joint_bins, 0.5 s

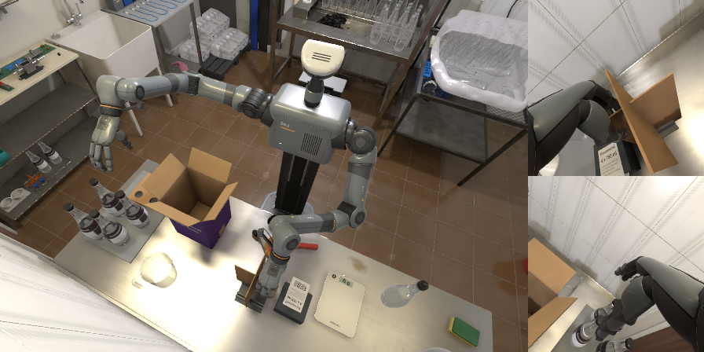R joints -11 88 40 99 98 -71 0, 514 -527 483, 18 10 -98, 98 12 19, 96, tips 17 -13 122, 29 106 123, 6 107 125, -18 107 121. L joints 34 21 -35 101 13 -87 46, 621 71 211, -1 -1 -100, -100 1 1, 31, tips 17 -23 124, 26 -70 125, 6 -71 125, -15 -70 121. Torso joints 758. Base. Camera 841 112 1195, -53 -19 -83, -39 92 4

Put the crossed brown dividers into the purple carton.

128 128 128 128 128 128 128 255 128 128 128 128 128 128 128 128 128 128 128 128 128 128 128 128 128 128 128 35 128 121 128 126 137 128 128 136 128 128 135 128 128 128 128 128
